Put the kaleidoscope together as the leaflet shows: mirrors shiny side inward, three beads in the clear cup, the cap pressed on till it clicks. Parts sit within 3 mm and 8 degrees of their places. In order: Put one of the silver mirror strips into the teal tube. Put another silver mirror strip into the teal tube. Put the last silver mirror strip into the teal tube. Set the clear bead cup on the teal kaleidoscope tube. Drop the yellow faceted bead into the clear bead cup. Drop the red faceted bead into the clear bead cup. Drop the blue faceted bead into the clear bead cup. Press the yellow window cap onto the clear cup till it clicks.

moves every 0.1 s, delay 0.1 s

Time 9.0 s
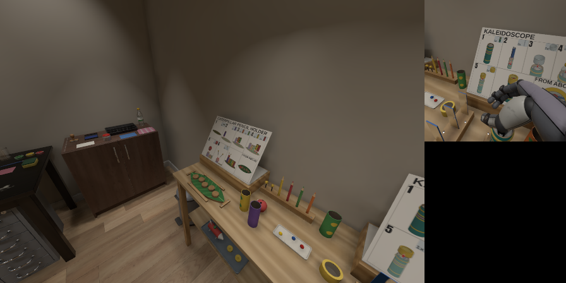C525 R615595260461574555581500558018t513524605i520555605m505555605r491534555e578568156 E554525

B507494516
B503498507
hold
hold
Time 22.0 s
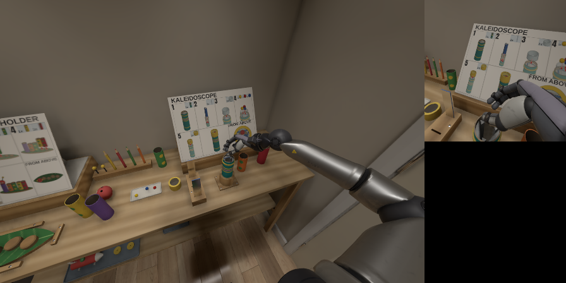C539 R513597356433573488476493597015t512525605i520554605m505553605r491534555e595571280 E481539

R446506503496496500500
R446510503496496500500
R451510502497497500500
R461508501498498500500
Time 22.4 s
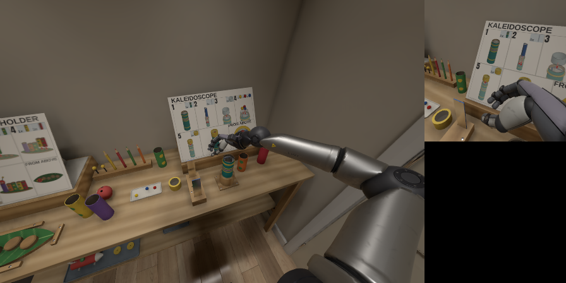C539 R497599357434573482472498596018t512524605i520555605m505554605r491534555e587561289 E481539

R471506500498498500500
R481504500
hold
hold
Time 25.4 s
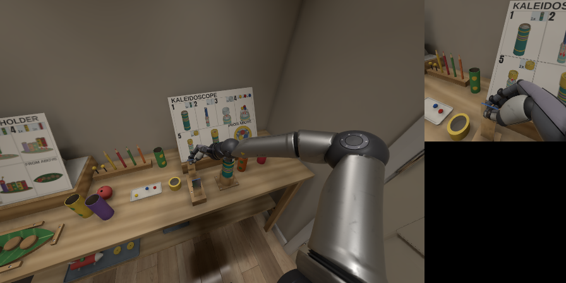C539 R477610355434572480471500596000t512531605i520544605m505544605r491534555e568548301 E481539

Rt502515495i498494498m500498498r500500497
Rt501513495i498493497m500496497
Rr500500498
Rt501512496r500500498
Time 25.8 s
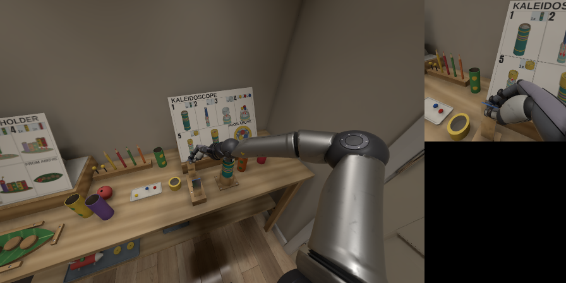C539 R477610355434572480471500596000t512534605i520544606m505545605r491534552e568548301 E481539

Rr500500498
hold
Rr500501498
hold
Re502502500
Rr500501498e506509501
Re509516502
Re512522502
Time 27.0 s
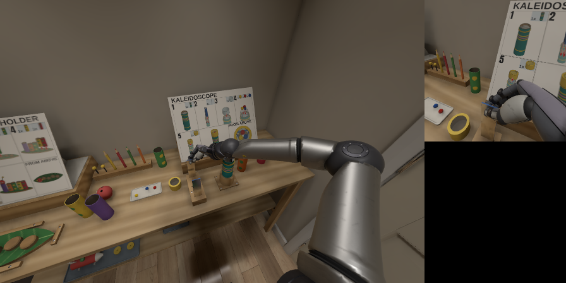C539 R477610355434572480471500596000t512534605i520544606m505545604r491536547e572556302 E481539

R501464499501504500500
R503458497501507500500
R507460496501514500500
R510466496500519500500
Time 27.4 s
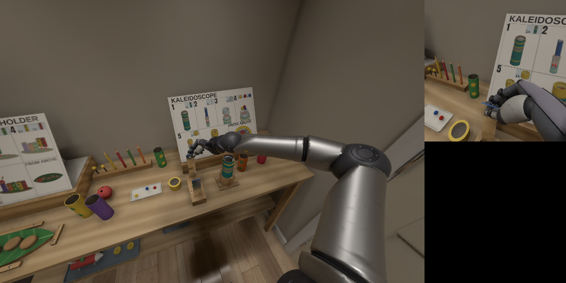C539 R477600355433572483475500597000t512534605i520544605m506546604r491536547e575555300 E481539

R512473496500523500500
R512477497500524500500
R512479497501525500500
R511480497501525500500
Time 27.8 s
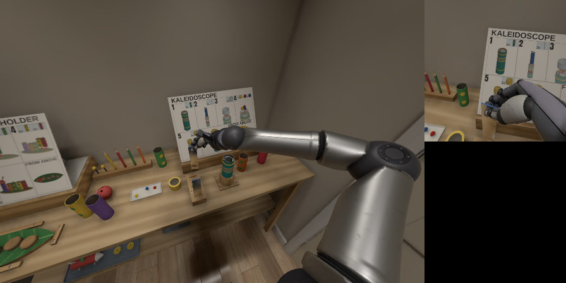C539 R481590354431573499498500600000t512534605i520544605m506546605r491536547e577550295 E481539

R511480497501526500500
R511480497501525500500e495488497
R511480496501525499500e492487498
R511480496500525499500
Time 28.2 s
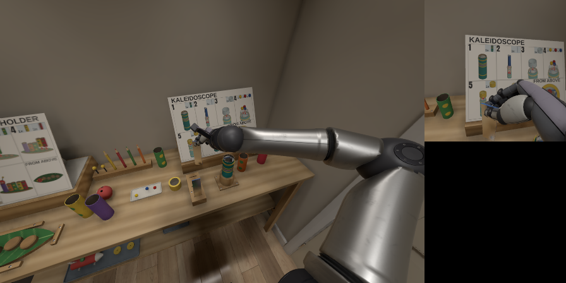C539 R485584354434572519527499596000t512534605i520544605m506546605r491536547e577546293 E481539

R511481496500525499500
R511481497500525500500
R510481497501525499500
R511481497501525499500
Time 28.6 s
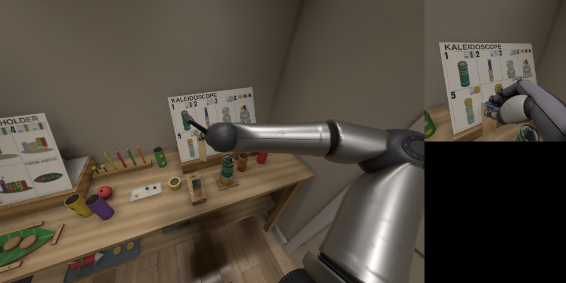C539 R490577354442573537553499585000t512534605i520544605m506546605r491536547e573540293 E481539

R511483497501525499500
R512484497500525500500
R513487497500525500500
R514489497500525499500
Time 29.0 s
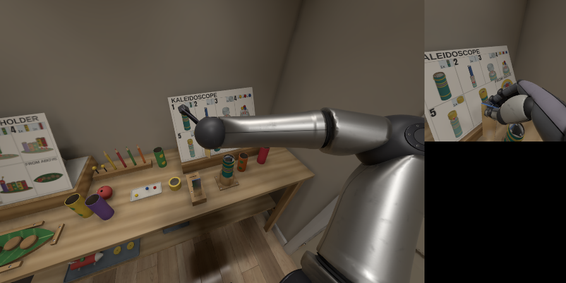C539 R494572353456573553575498566000t512534605i520544605m506546605r491536547e567533292 E481539

R515491497501525499500
R515492497501525499500
R516494498501525499500
R517496498500525499500
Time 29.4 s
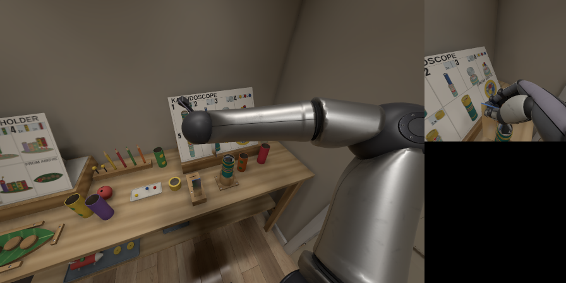C539 R500568353473572563591497542000t512534605i520544605m506546605r491536547e560529291 E481539

R518498498500525499500
R519500498500525499500e483492500
R519500498501525499500e482490497
R519500498501525500500t503512496m499495498r500501500e480488494
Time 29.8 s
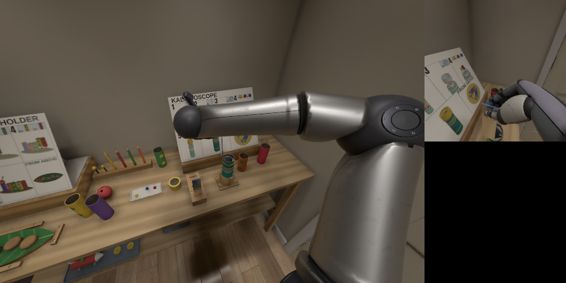C539 R507568353492573568599497515000t512534605i520544605m506546605r491536547e554526292 E481539

R519500498501524500500e479488493
R518501498500523500500e479489493
R515500498500519499500e482491494
R511500499500515499500e485494496
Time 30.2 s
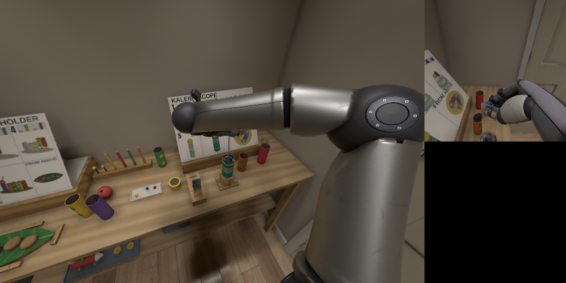C539 R514568352512572568599497487000t512534605i520544605m505546605r491536547e548523290 E481539

hold
hold
hold
hold
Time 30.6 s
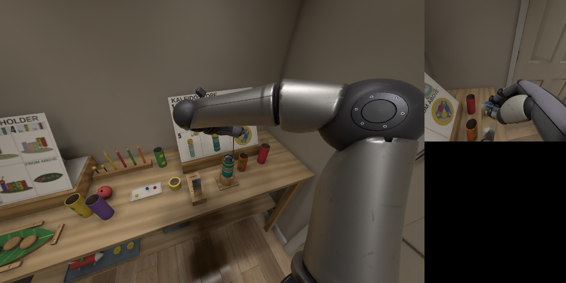C539 R517568352521572566596496474000t512534605i520544605m505546605r491537547e544521289 E481539

hold
R499500499501501502500
R499501499501502504500
R499503498501503506500
R499505498500503506500
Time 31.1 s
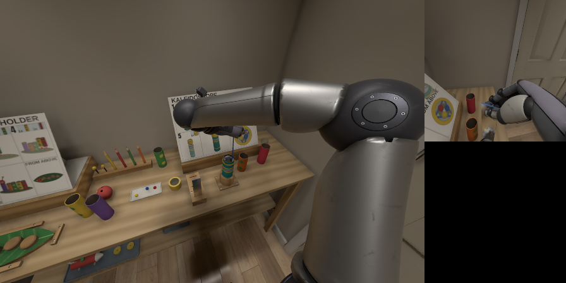C539 R517569352520572566596499472000t512534605i520544605m505546605r491537547e544521289 E481539

R499507499500503505500
R499507499
R499507499
R500506499
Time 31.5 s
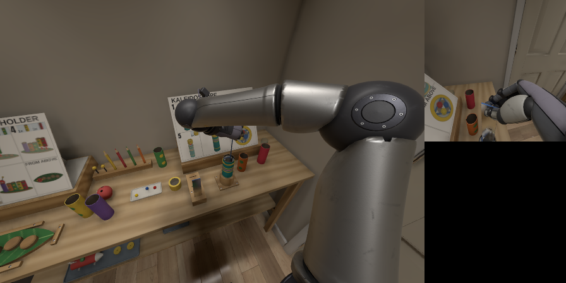C539 R517571352518573566595504470000t512534605i520544605m505546605r491537547e545522290 E481539

R502504498
R505502498
R506500498
R507500498
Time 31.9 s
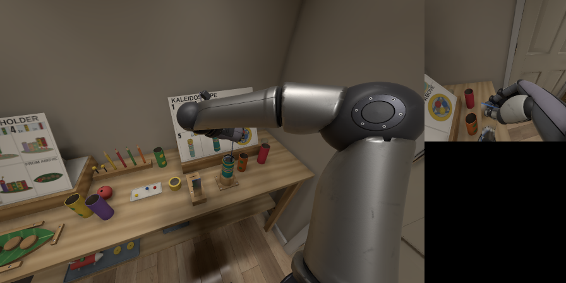C539 R518573352518573566595504469000t512534605i520544605m505546605r491537547e546522290 E481539

R506500498
R505501498
R503503498
R500505499
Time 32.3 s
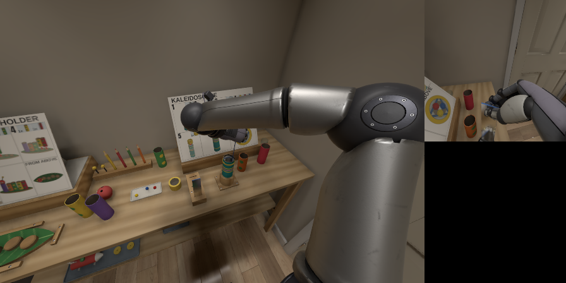C539 R520573351518573566595504470000t512534605i520544605m505546605r491537547e548522289 E481539

R498506499
R496506500
R496506500
R496506500
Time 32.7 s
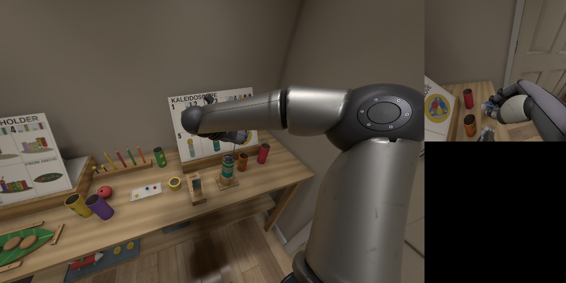C539 R520575351518573566595504470000t512534605i520544605m505546605r491537547e548523290 E481539

R496506500
R497505499
hold
R498501499
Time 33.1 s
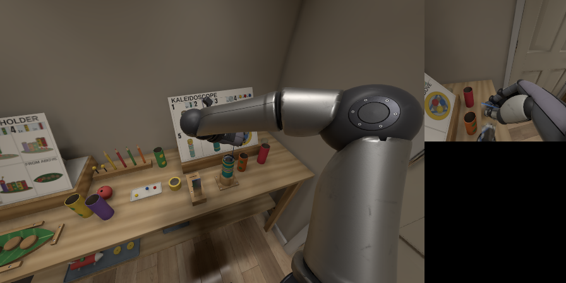C539 R519577351518573566595504470000t512534605i520544605m505546605r491537547e547523291 E481539

hold
hold
hold
R499508499
R499518499500499500500
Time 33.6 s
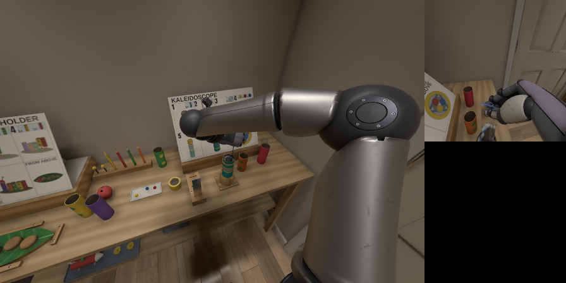C539 R519577351518573566595504470000t512534605i520544605m505546605r491537547e546523291 E481539

R499530499
R499537500
R499541500
R499541499t501511496
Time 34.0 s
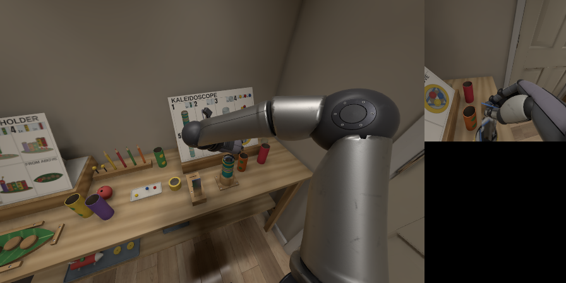C539 R519587352518573566595504470000t512534605i520544605m505546605r491537547e546525294 E481539

R499535499
R499527499
R499516499
hold
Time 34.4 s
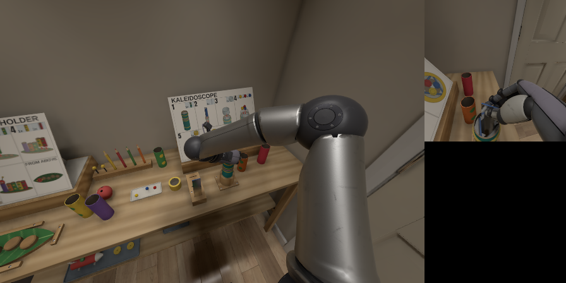C539 R519599352518573566595504470000t512534605i520544605m505546605r491537547e543529298 E481539

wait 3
Rt501506498i499497499m500498499
Rt499500500i500499500m500499500
Rt500499500i500502500m500502500
Rt500497500i500503500m500503500
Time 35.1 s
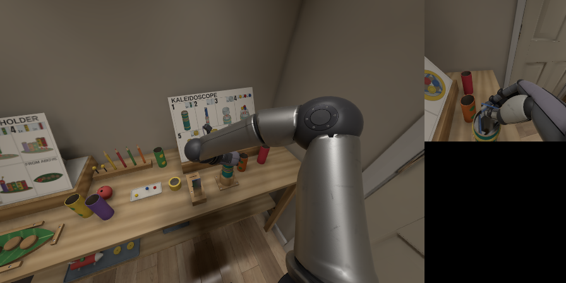C539 R519600352518573566595504470000t512533605i520545606m505546605r491537547e543530299 E481539

Rt500497500i500504500m500504500
Rt501493500i500507500m500506500r500499502
Rm500504500r500499504
Rr500499504
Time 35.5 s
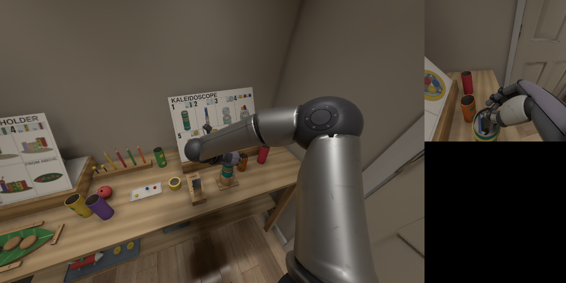C539 R519600352518573566595504470007t512529605i520549606m505550605r491536547e543530299 E481539

Rt500499500i500501500r500499505
hold
Rr500499503
Rr500499502
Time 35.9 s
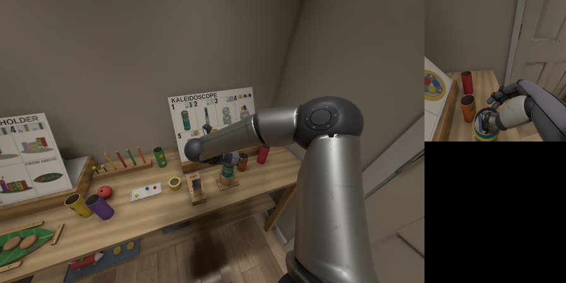C539 R519600352518573566595504470014t512526605i520553606m505552605r491535554e543530299 E481539

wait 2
R499497499
R499490499e500492501
R499481499e500482500
R499472499e500474500
